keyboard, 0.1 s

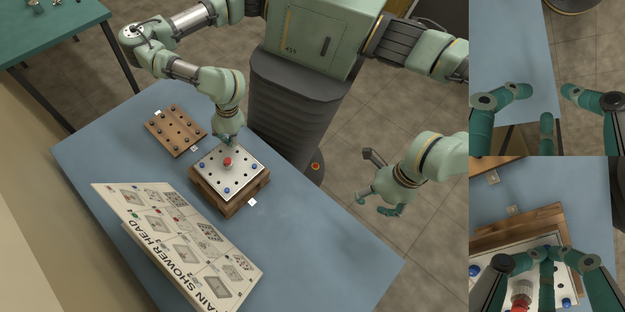R -24 694 435, 0 100 -1, 100 0 -8, 1, tips 0 -8 147, 8 5 147, -7 4 146. L 354 649 221, 0 100 0, 46 0 89, 39, tips 0 27 146, 24 -14 147, -24 -14 147. Base. Camera 818, -1 88 48, 100 1 0

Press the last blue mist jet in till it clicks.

R> x1 index -1 -1 -1
